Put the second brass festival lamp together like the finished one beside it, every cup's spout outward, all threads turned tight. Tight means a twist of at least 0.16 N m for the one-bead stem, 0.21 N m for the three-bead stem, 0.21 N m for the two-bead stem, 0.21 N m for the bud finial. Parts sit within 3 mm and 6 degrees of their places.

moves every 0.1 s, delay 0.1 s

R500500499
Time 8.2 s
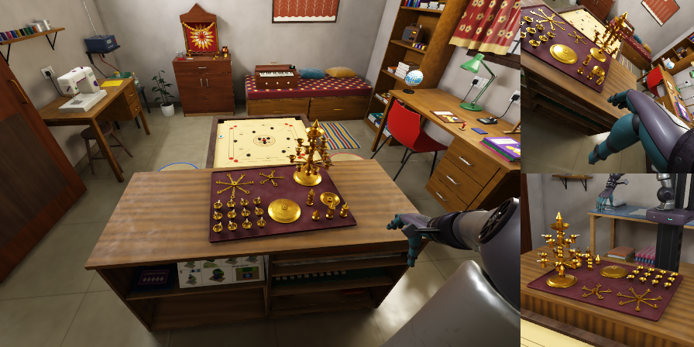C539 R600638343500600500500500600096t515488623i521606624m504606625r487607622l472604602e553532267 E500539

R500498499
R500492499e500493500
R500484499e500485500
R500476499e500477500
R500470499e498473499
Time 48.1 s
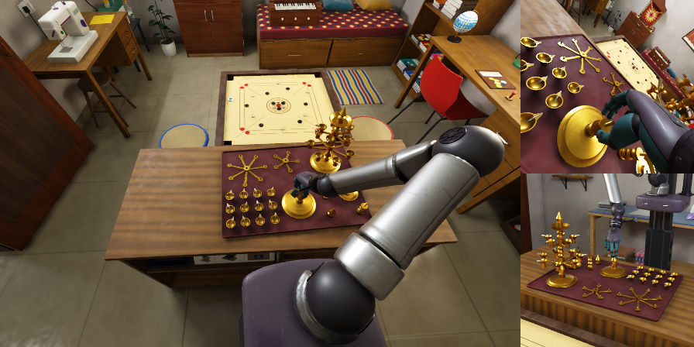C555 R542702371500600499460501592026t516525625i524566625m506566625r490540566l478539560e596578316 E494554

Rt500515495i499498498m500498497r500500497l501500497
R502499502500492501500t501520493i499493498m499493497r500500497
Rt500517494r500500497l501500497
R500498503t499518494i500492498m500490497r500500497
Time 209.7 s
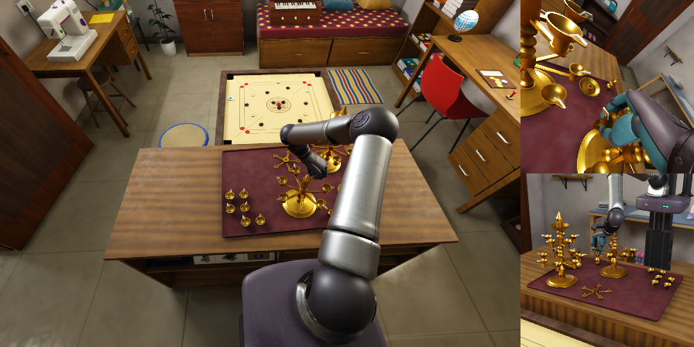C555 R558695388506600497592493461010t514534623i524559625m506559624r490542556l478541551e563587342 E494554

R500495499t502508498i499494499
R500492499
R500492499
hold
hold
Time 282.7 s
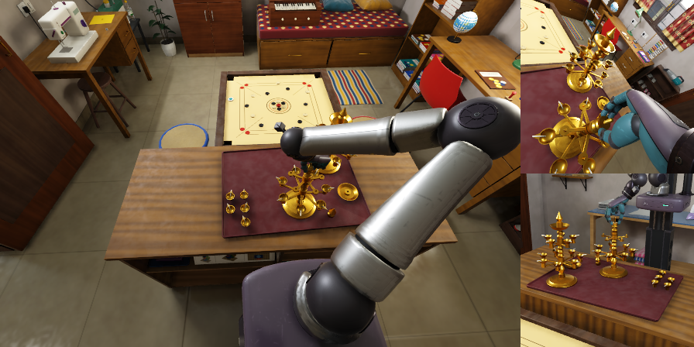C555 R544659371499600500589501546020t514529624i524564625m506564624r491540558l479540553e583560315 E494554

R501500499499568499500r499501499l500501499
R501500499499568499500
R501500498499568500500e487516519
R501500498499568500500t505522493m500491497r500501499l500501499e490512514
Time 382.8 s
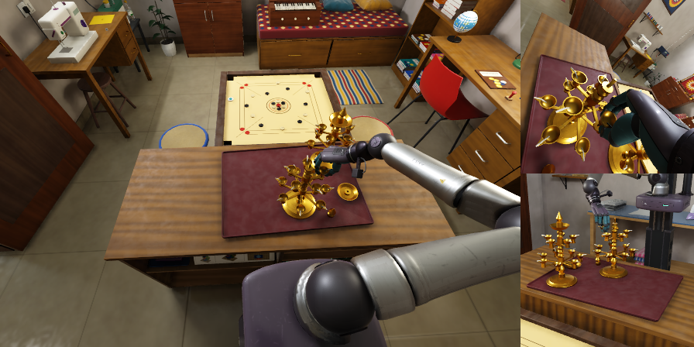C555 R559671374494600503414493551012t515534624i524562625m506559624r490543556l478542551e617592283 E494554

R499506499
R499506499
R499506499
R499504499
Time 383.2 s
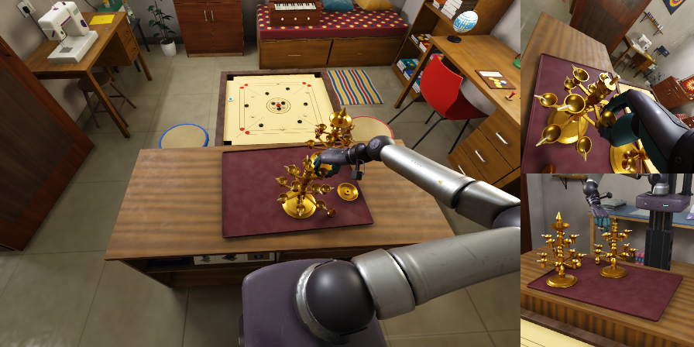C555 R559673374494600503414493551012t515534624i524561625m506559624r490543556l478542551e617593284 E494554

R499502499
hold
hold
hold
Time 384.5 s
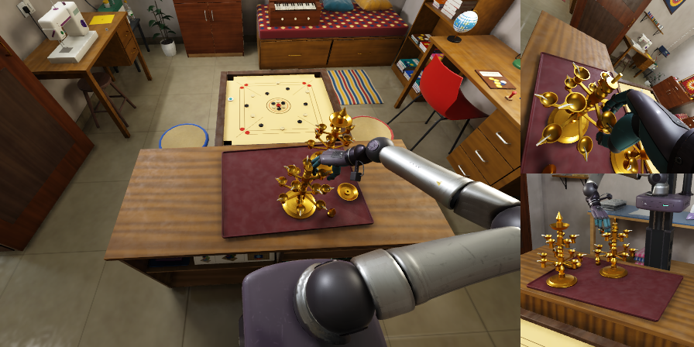C555 R559674374494600503414493551040t515520624i524575626m506575625r490540561l479539555e618594284 E494554

Rr500500502l500500502
Rr500500502
Rr500500502
Rm500501500r500500502l501500502
Rr500500502
Rr500500502l500500502
Rl500500501
R499497499i499499500m500499500
R499488499
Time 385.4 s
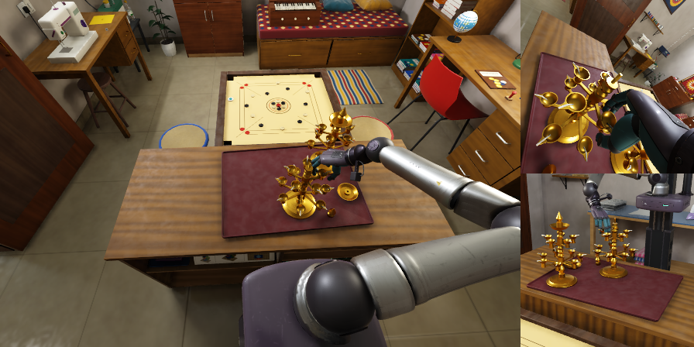C555 R559674374494600503414493551042t515519624i524575626m506576626r490540566l479539559e618594284 E494554

R500476499
R504462500500501500500
R512456501500504499500
R528469507500508499500
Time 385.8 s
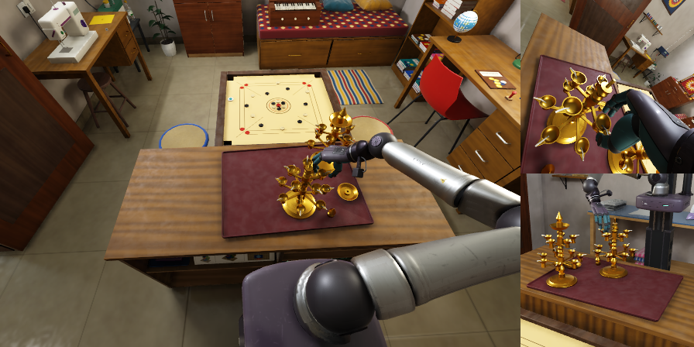C555 R559668374494600503414493551041t515519624i523575625m506575626r490540566l479539560e617590283 E494554

R540489510499512499500
R535502509499510499500
hold
R506501501
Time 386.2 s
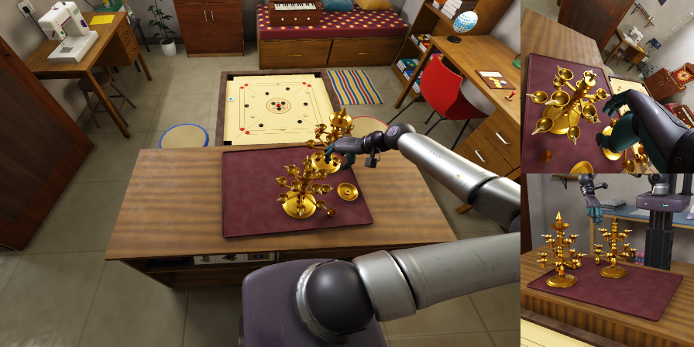C555 R570661377495600503420494560041t515519624i523575625m506575626r490540566l479539560e617586279 E494554

hold
hold
hold
R504508500500502500500
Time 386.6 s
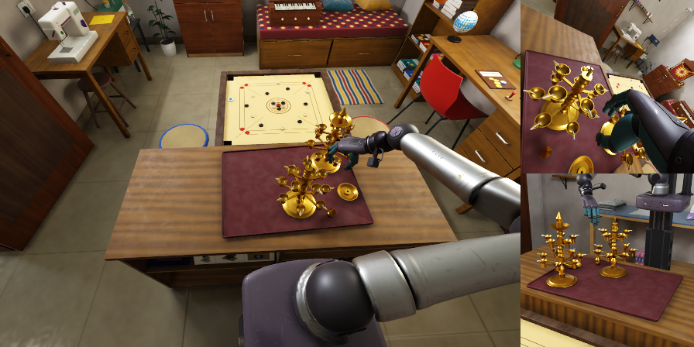C555 R572662377496600503421495561041t515519624i523575625m506575626r490540566l479539560e617586279 E494554

R509518502500505500500i500499500m500499500
R517532504500508499500i501500500m500500499
R523541506499511499500i500499500m500499500
R528548507499512499500i501500500
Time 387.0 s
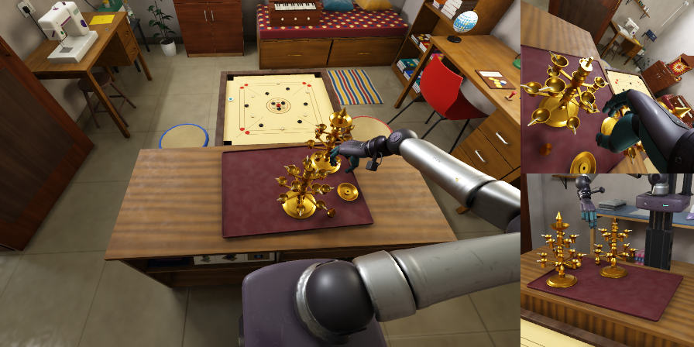C555 R576669378496600503425495566040t515519624i524574625m506574625r490540566l479539560e617588280 E494554

R530550508499513499500i500499500
R530552508499513498500t500501501
R530552508499513498500t500500501
R530552508499514498500t500501500
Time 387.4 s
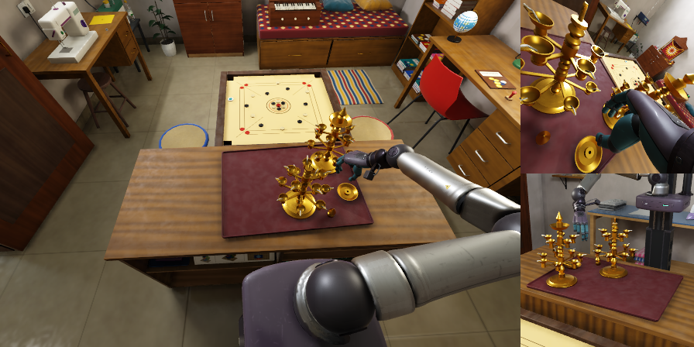C555 R586686381498600501435497576039t515519624i524573625m506574626r490540566l479539560e618596282 E494554

R530552508500514498500t500501500
R528552507500513498500
R525550506500511499500t500502500i500499500m500499500
R519543504499508499500t500501500
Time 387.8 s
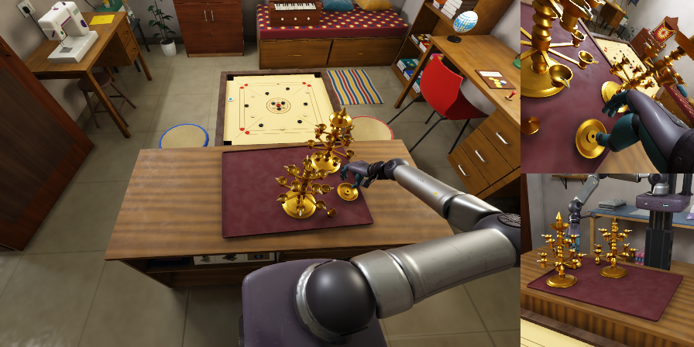C555 R596704384499600501448499585038t515520625i524573625m506574626r490540566l479539560e619605286 E494554

R513533503500506499500
R506520501
Ri500501500
hold
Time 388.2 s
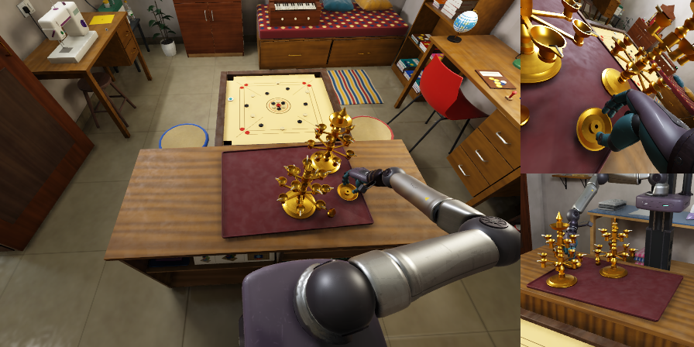C555 R601715385500600500454500589037t515521625i524572625m506573626r490540566l479539560e618614288 E494554

hold
hold
R499505499
R499511499499500500500
R499516499
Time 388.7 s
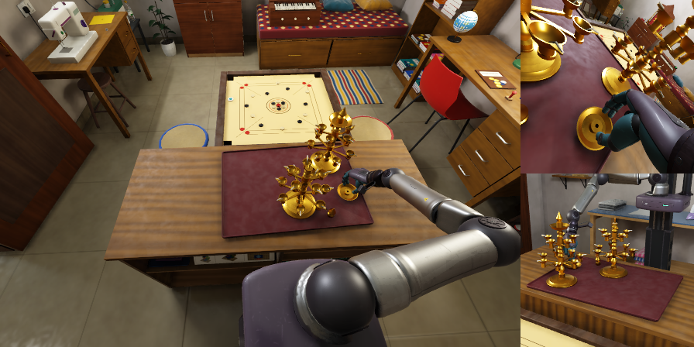C555 R601716385500600501454500589037t515521625i524573625m506573626r490540566l479539560e618615289 E494554

R499517499t500502500i500499500m500499500
R499516499t500501500
R499515499
hold
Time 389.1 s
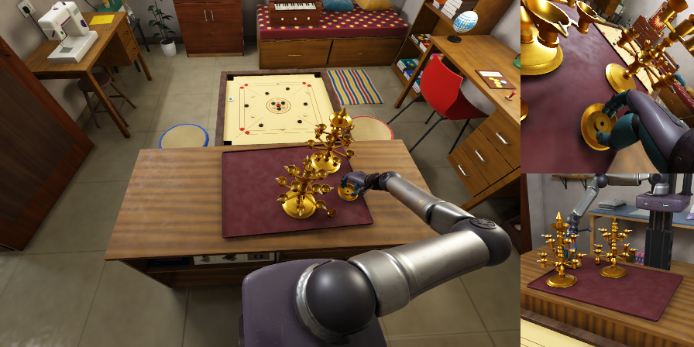C555 R601722385500600499454500589035t515522625i524572625m506572626r490540566l479539560e617619290 E494554

R499504499
hold
Rt500505500i500495500m500495500
hold
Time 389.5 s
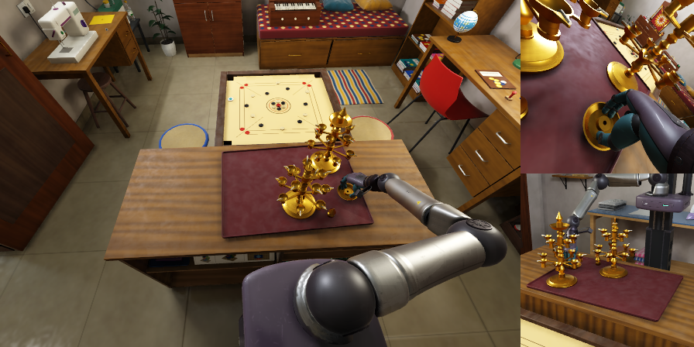C555 R601724385500600500454500589035t515522625i524572625m506572626r490540566l479539560e617621290 E494554

R499500499t500505500i500495500m500494500
Rt500505500i500495500m500495500
Rt500502500i500495500m500494500
Ri500499499m500498499
Rt501510497i499496498m500496497r500500499l500500499
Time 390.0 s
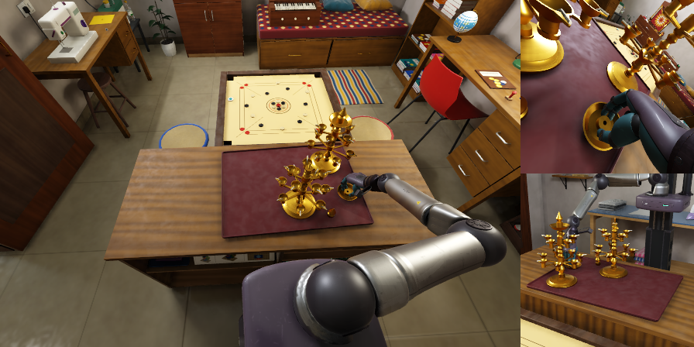C555 R601724385500600500454500589024t515526625i524565626m506565626r490540566l479539560e617622290 E494554

Rt501519494i499493497m500493496r500500497l501500497
Rt502523492i498490497m500490496
Rt502521493r500500497l501501497
Rr500500497l501500497
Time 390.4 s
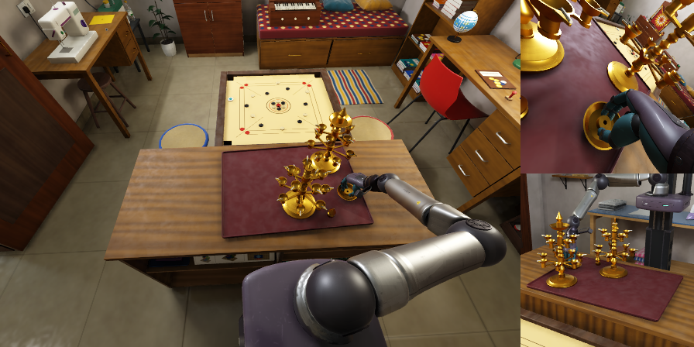C555 R601724385500600500454500589021t515529624i524565625m506565625r490540563l479539557e617622290 E494554

Rt501517495i499491498m500491497r500500497l500500498
Rt501514496i499493498m500493497r500500497l500500498
Rr500500497l500500498
Rl500501498
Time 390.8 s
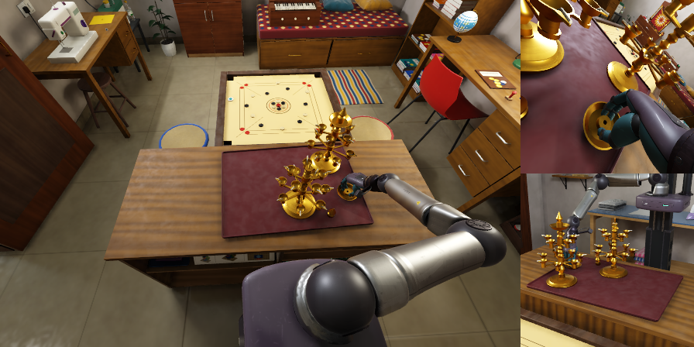C555 R601724385500600500454500589021t515529624i524565625m506565625r490540560l479539554e617622290 E494554

Rr500501498
hold
R499492499500499500500m500493498l500501499
R499481499500498500500r499501499
R499464499500496500500i499492498m500492497l500501499
R499448499500495500500t501517495i498491498m500491497r500501499
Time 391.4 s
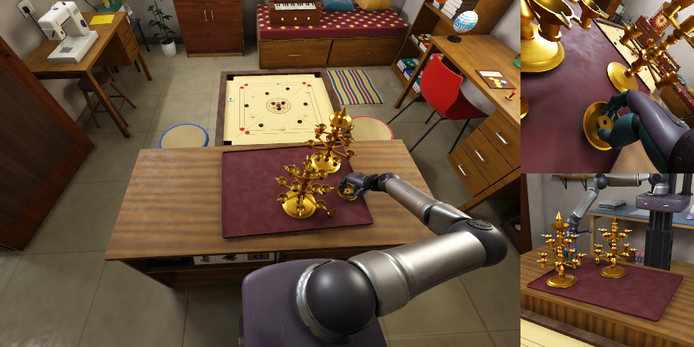C555 R601722385500600499453500588022t515529624i524565625m506565625r490541557l478541552e617621290 E494554

R499435499500493500500t502519494i498490498m500490496r500502499
R499429499500492500500t502520493i498489497
R495428498500491500500
R490429497500491500500m500490496
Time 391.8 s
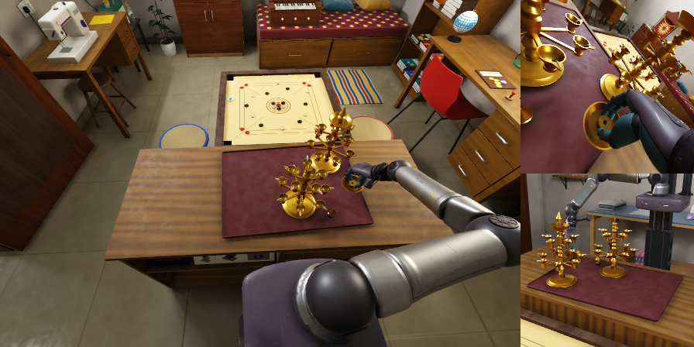C555 R601703385500600499447501585021t515529624i524565625m506565625r490543556l478542551e619608287 E494554

R482432495500490500500
R474435493500489500500e497467490
R464440490500487500500e496470492
R456446488500486500500e495472494
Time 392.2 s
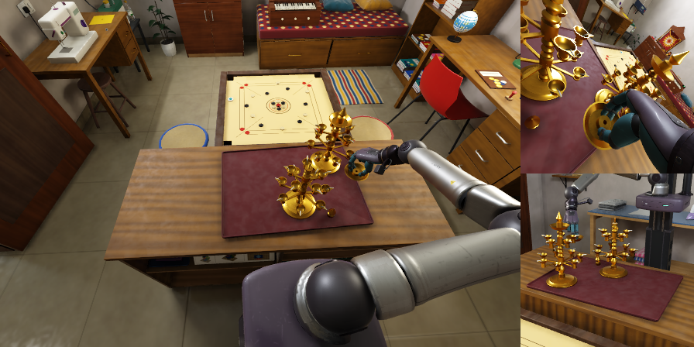C555 R596681384500600500438500578021t515529624i524565625m506565625r490543556l478542551e618595283 E494554

R450451487500486501500e493471497
R446454486500486501500e492472499
R445456486500486500500
R444457485500485500500
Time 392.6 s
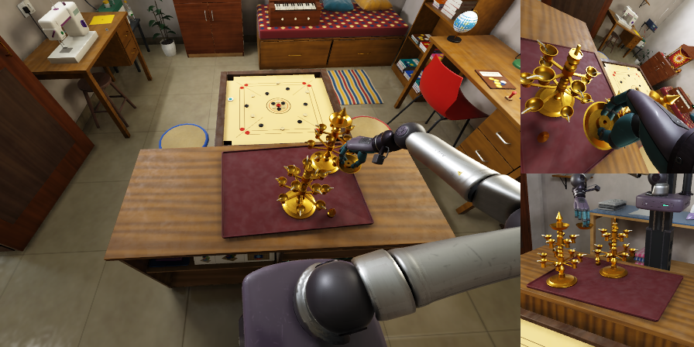C555 R581664380500600500426500567021t515529624i524565625m506565625r490543556l478542551e616585281 E494554

R444457485500485500500
R444457485500485501500
R444461485500485500500
R442469484500485500500
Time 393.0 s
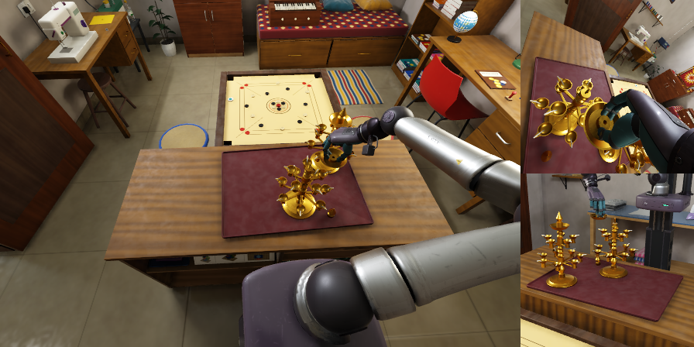C555 R562650376501600500415500553021t515529624i524565625m506565625r490543556l478542551e613577282 E494554

R450485486500487500500
R465504490500491501500
R482514494
R493513497
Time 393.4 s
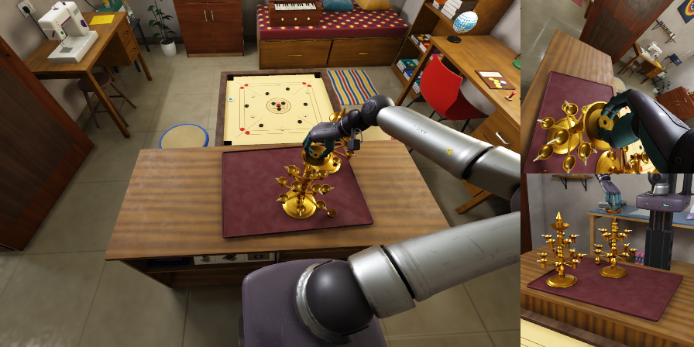C555 R545643372501600500408501540021t515529624i524565625m506565625r490543556l478542551e610573286 E494554

hold
R499500499500500500500
hold
hold
R500499499
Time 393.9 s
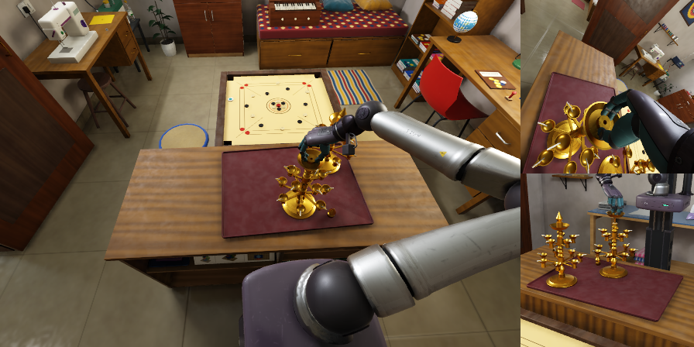C555 R544647371500600500408500538021t515529624i524565625m506565625r490543556l478542551e610574288 E494554

R500500498
R500501498
R500503498
R500504499
R500505499
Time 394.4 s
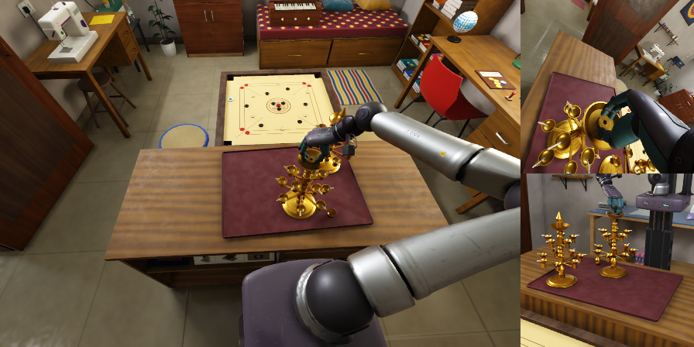C555 R544648371500600500408500539021t515529624i524565625m506565625r490543556l478542551e610575288 E494554

R499505499
R499505499
R499505498
R499505499
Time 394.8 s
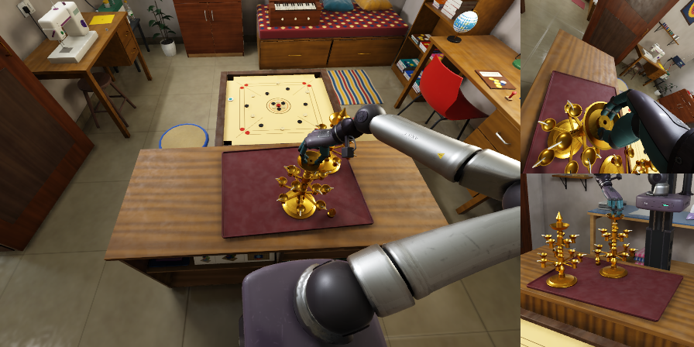C555 R544650371500600500408500538021t515529624i524565625m506565625r490543556l478542551e610575288 E494554

R500505499
R500505499
R500505499
R499505498
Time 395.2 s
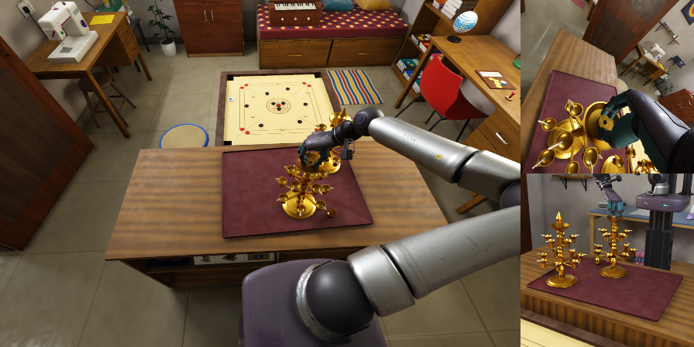C555 R544652371500600500408500539021t515529624i524565625m506565625r490543556l478542551e611576289 E494554

R499505498
R499505498
R499505499
R499505499
